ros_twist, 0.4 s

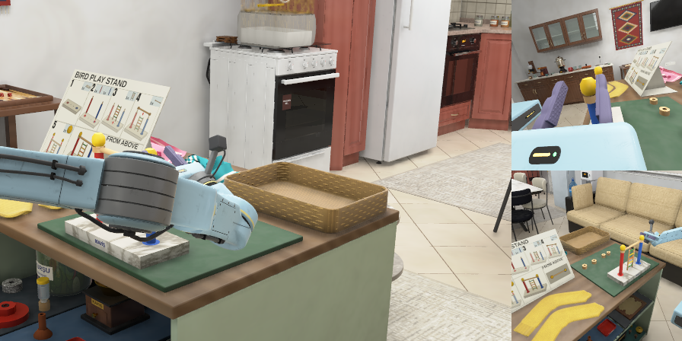R 543 -92 981, 3 88 48, 100 -3 0, 44. Camera -306 -1060 1311, 72 64 -27, 67 -74 3

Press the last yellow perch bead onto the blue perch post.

twist: {linear: {x: -0.005, y: -0.175, z: 0.080}, angular: {x: 0.00, y: 0.00, z: 0.00}}
gripper: {position: 0.044}
